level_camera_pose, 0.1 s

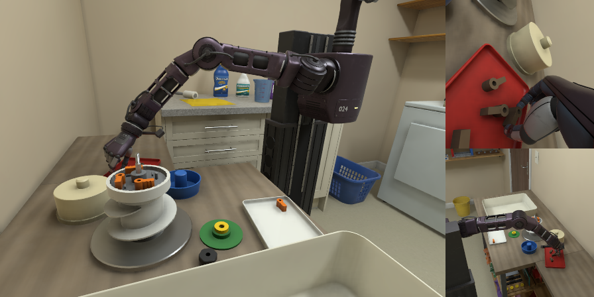R -311 316 648, -28 96 9, -30 0 -96, 17, tips 13 19 104, 12 60 105, 5 37 53, -9 36 47, -18 35 43. Base. Camera 1139, 1 34 94, 100 -4 0
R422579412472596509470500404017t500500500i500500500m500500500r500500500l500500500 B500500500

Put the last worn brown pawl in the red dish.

R422579412472596509470500405002t500503500i501496499r500499501
